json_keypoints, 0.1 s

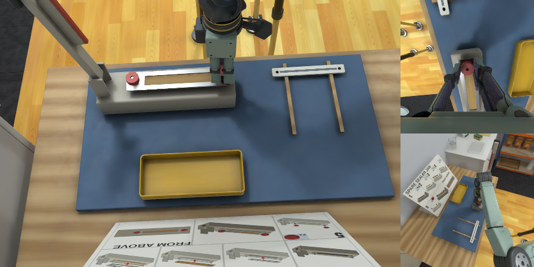R 673 -178 910, 0 0 -100, 97 -26 0, 26. Camera 1113 -260 1580, -42 2 -91, 16 98 -6
{"arm": {"points": [672.3, -178.4, 1030.4, 650.4, -172.2, 910.4, 694.8, -184.0, 910.4]}}

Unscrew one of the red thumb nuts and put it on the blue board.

{"arm": {"points": [672.4, -178.5, 1042.8, 654.0, -173.2, 922.7, 691.3, -183.2, 922.8]}}
